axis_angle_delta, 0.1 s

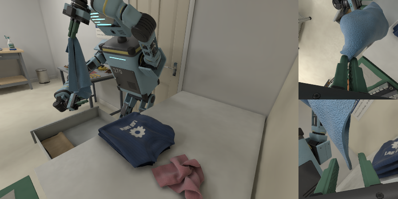R 454 24 961, -44 82 35, 66 57 -49, 36. L 505 75 1328, 31 -22 -93, -24 92 -30, 5. Base. Camera 894 807 1353, -75 -51 -43, -58 81 4

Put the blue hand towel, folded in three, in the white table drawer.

right position: 0.0 -0.1 0.0
left position: 0.0 0.0 0.0; gripper: 0.6
